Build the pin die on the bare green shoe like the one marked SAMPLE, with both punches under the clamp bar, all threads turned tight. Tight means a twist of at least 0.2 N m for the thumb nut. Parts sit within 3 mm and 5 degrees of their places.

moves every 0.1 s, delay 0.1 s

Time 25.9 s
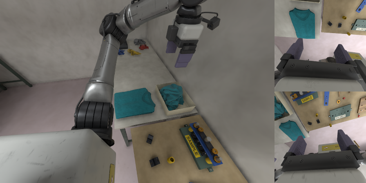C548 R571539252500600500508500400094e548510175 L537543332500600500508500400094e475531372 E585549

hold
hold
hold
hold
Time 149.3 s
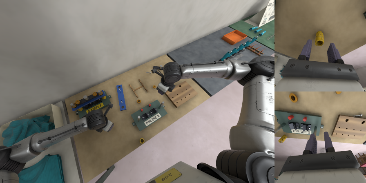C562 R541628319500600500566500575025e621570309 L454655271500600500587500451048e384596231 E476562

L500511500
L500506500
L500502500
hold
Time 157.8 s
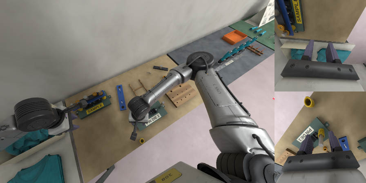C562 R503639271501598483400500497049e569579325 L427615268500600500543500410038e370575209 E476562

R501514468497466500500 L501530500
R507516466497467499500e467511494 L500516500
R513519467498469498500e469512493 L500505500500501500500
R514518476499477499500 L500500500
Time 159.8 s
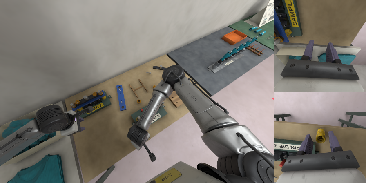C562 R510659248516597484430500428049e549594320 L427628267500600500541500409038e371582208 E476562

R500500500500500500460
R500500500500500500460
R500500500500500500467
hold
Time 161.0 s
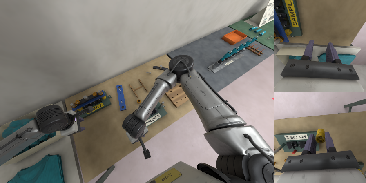C562 R504639256512597481417500444029e553580324 L427628267500600500541500409038e371582208 E476562

R502460532500521499500
R507462535500522499500
R512465537500522500500
R517469538500522500500
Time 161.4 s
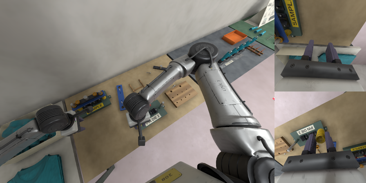C562 R505621270507597478404500472029e569567326 L427628267500600500541500409038e371582208 E476562

R520473539500522500500e553482492
R525477539500521500500e552485487
R529481539500521500500e554492484
R534487537500520500500e553496480
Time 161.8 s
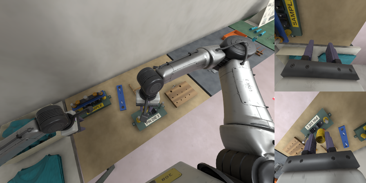C562 R514609287498597477400500505029e592559322 L427628268500600500541500409038e371582208 E476562

R537493534500519500500 Le500496501
R541502528500518499500
R543510521500517499500
R539522509500514500500
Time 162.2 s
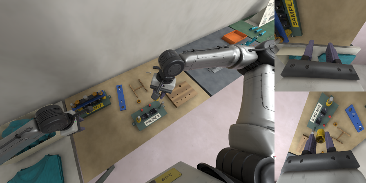C562 R530605302492597478406500534029e615559312 L427628268500600500541500409038e371581208 E476562

R531530499500510500500
R517532496500505499500
R505528498
R500516500501500500500
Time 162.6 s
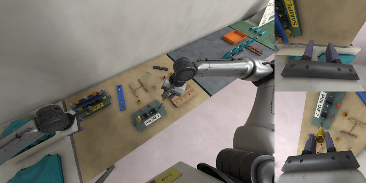C562 R543617304489597480413500549029e629566303 L427628267500600500541500409038e370581208 E476562

hold
L501500500
hold
hold
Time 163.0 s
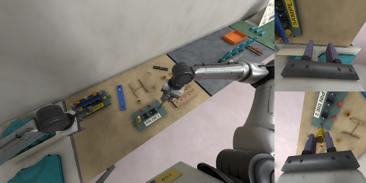C562 R543621304489597480413500549029e629567303 L427628267500600500541500409038e371581208 E476562

hold
R500503501
R500506501
R500508500
R500508500
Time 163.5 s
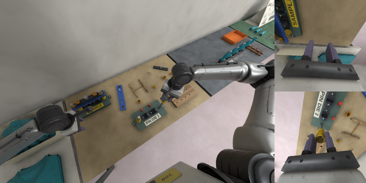C562 R543622304489597480413500549029e629568303 L427628267500600500541500409038e371581208 E476562

R500505500
hold
hold
R500499499
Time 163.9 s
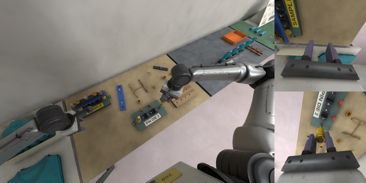C562 R543624304489597480413500549029e629568303 L427628268500600500541500409038e371581208 E476562

R500495499
R500495498
hold
hold
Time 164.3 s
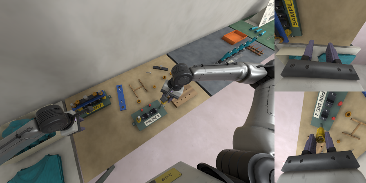C562 R543623303489597480413500549029e629568303 L427628267500600500541500409038e371581208 E476562

hold
R500503500
R500506500
R500505499
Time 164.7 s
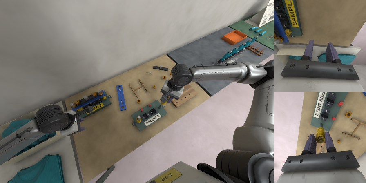C562 R543623303489597480413500549029e629568303 L427628268500600500541500409038e371581208 E476562

hold
hold
R501500499
R501496500
hold
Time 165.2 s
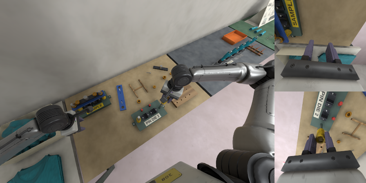C562 R543624303489597480413500549029e629568303 L427628268500600500541500409038e371581208 E476562

hold
R500499501
R500500500
R500503500
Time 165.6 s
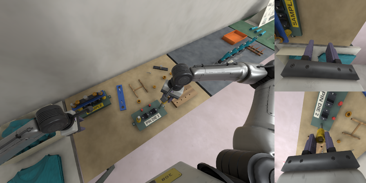C562 R543623304489597480413500549029e629568303 L427628267500600500541500409038e371581208 E476562

R500506500
R500505500
hold
hold
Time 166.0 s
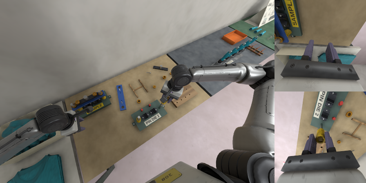C562 R543624304489597480413500549029e629569303 L427628267500600500541500409038e371581208 E476562

hold
hold
hold
R500510500
R500521500e498504502
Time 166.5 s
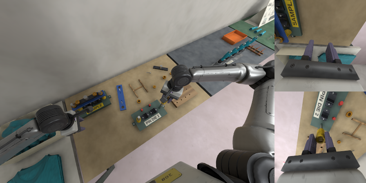C562 R543625304489597481413500549029e629569303 L427628267500600500541500409038e371581208 E476562

R500532500e496508503
R500538501e493513504
R500542500e494515504
R500540499e493514504
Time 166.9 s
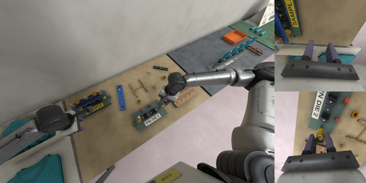C562 R543640304489597480413500549029e627573304 L427628267500600500541500409038e371581208 E476562

R501532500
R501523500
R500512500
hold
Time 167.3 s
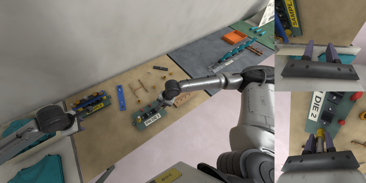C562 R544653303489597480413500549029e625578305 L427628268500600500541500409038e371581208 E476562

hold
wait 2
R500500500500500500538
hold
hold
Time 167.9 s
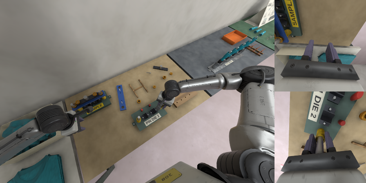C562 R543653303489597480413500549029e625579306 L427628267500600500541500409038e371581208 E476562

hold
hold
hold
hold
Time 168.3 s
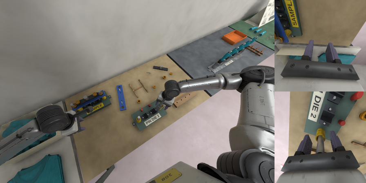C562 R543653303489597480413500549061e625579306 L427628267500600500541500409038e371581208 E476562

hold
R500497501
R500485501
R499471501500498500500
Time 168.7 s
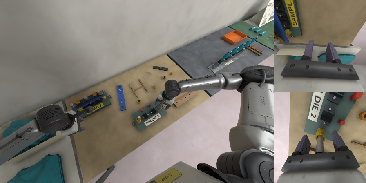C562 R543652304489597480413500549067e625579305 L427628267500600500541500409038e371581208 E476562

R495459502501495499500
R488453504502493499500
R475457508503490499500e476482518
R463466512503489498500
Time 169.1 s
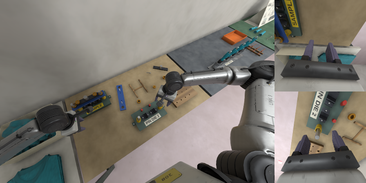C562 R540634305491598482409499542067e625573306 L427628267500600500541500409038e371581208 E476562

R454480515503488498500
R449493516503487499500
R449503517504487499500
R449510517504487499500
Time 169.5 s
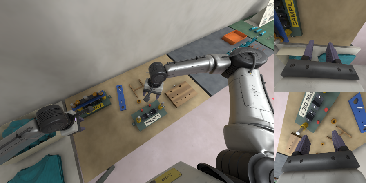C562 R519627312497599486403500524067e605568318 L427628268500600500541500409038e371581208 E476562

R450516517504486500500e444504515
R451519516505486500500
R453522516505487500500
R453525516504487501500
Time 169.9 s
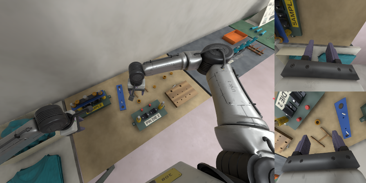C562 R498633319500600492400501503067e580569325 L427627268500600500541500409038e371580208 E476562

R454528516504488501500
R456530515505489501500
R460534514504489501500
R464536513503491501500e460519491
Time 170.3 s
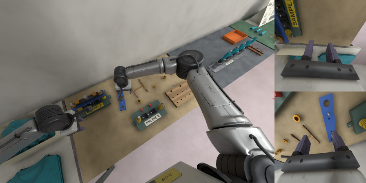C562 R478645325501600497401500485067e559576325 L427627268500600500541500409038e371580208 E476562

R476534509503494501500
R488528505502496501500
R497517503
R500506502
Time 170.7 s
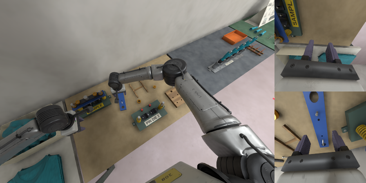C562 R468659328500600500403500476067e546585322 L427628267500600500541500409038e371581208 E476562

hold
hold
R500507500
R499516500499500499500
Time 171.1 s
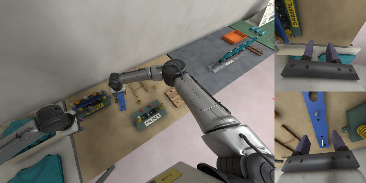C562 R468660329500600500403500477067e545586321 L427628268500600500541500409038e371581208 E476562

R499524500
R499527500
R501525500
R501518500
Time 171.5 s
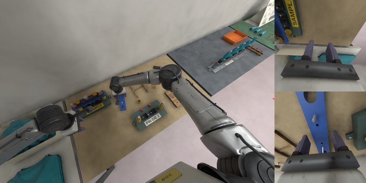C562 R468670329501600499403501477067e543592319 L427628267500600500541500409038e371581208 E476562

R500509500
hold
hold
R500500500500500500460
R500500500500500500460
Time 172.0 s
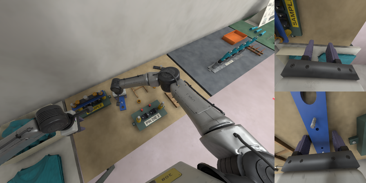C562 R468674329501600499403500476067e542595318 L427628268500600500541500409038e371581208 E476562

R500500500500500500460
R500500500500500500460
R500500500500500500460
R500500500500500500460
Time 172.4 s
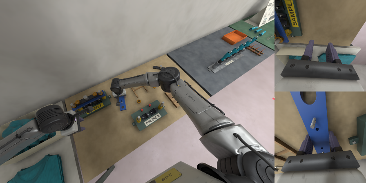C562 R468674329501600499403500476048e542595318 L427628267500600500541500409038e371581208 E476562

R501498500500501500490
R503488498500503500490
R506476496500505500490e511483508
R514467491500511500500e521477511
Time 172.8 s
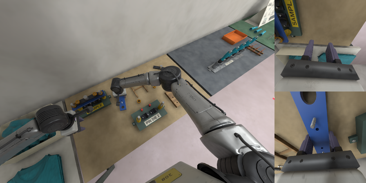C562 R469670328501600499402500480048e543594319 L427628267500600500541500409038e371581208 E476562

R524463486500516500500e531477512
R530463481500520500500e536477511
R533465479500522500500e537478509
R533467478499524500500
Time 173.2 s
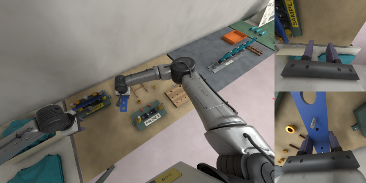C562 R480655321500600500400500505048e555584324 L427628267500600500541500409038e371581208 E476562

R533468478499525500500
R534470478500525500500
R536471477500526500500
R536473476500526500500
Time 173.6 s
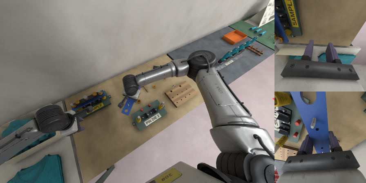C562 R495642311499600500409499542048e571577325 L427628267500600500541500409038e371581208 E476562

R537474476499525499500
R538476475499524499500e535487495
R538480475500523500500e534489493
R539488475500520500500e535495491
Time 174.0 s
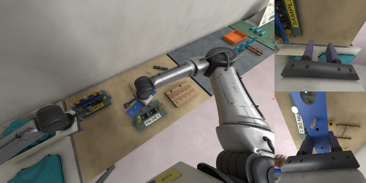C562 R511631301499600500431500572048e587572324 L427628267500600500541500409038e371581208 E476562

R537498476500517500500e533501490
R524511484499512499500
R510518493499506499500
R501513499500502500500
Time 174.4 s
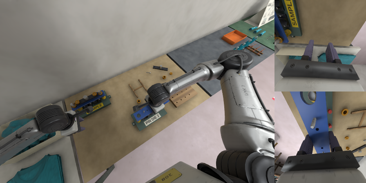C562 R524633292500600500448500586048e599573320 L427628267500600500541500409038e370581208 E476562

R500504500
hold
hold
R500502500
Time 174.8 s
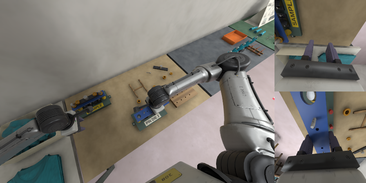C562 R524635292500600500449500586048e600575320 L427628267500600500541500409038e371581208 E476562

R500505500
R500506500
R500506501
R500504501
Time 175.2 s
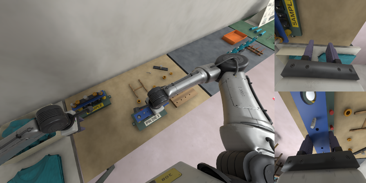C562 R524638292500600500449500586048e600576320 L427628267500600500541500409038e371581208 E476562

hold
hold
R500511500
R500523500
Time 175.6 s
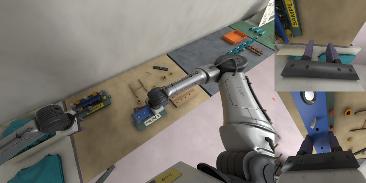C562 R524639292499600500449500586048e600577320 L427628267500600500541500409038e371581208 E476562

R500527500
R500523500
R500513500
hold
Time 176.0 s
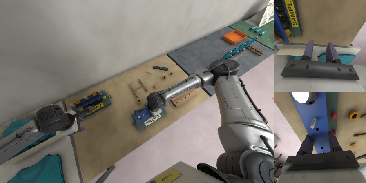C562 R524650292500600500449500586048e599583319 L427628267500600500541500409038e371581208 E476562

hold
hold
R500500500500500500510
R500500500500500500508
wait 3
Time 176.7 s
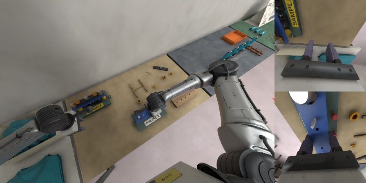C562 R524651292499600500449500586048e599584319 L427628267500600500541500409038e371581208 E476562

hold
R500492500
R500479500e501484503
R497470505500498500500e500478504
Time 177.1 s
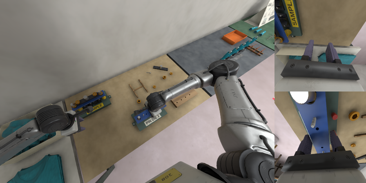C562 R524649292499600500449500586056e599583319 L427628267500600500541500409038e371581208 E476562

R491467512500493500500
R484480522500486499500
R476503532500478499500
R473522536500473500500
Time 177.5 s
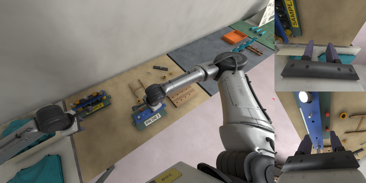C562 R520637297500600500440500580056e597575321 L427628267500600500541500409038e370581208 E476562

R474531535500470500500
R478537531500470500500
R481541527500472501500
R487540519501478501500
